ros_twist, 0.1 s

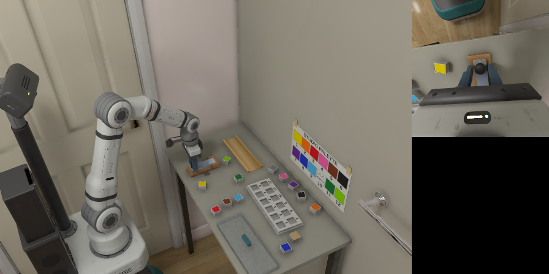R 490 111 846, 0 0 -100, 14 99 0, 35. Base. Camera -29 -1069 2022, 35 70 -63, 87 -50 -7

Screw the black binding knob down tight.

twist: {linear: {x: 0.000, y: 0.000, z: 0.000}, angular: {x: 0.00, y: 0.00, z: 0.00}}
gripper: {position: 0.035}
cmd_vel: {linear: {x: 0.000, y: 0.000}, angular: {z: 0.00}}
